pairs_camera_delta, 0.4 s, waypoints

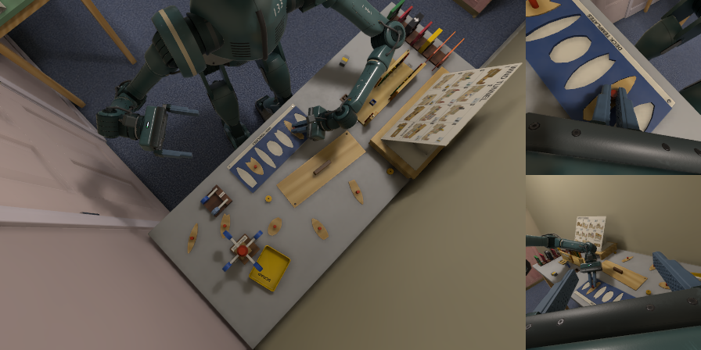R -192 -110 795, 99 11 9, -9 96 -26, 110. L 121 -174 1114, -70 7 71, 9 -98 18, 10. Base. Camera 1827, -1 -19 -98

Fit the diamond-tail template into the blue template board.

R: position x=+0 y=+0 z=+0 | L: position x=+0 y=+0 z=+0 rotation rx=+0.4 ry=+0.0 rz=-0.8 grip=+15 | base forward=+0 left=+0 turn_left=+0.0
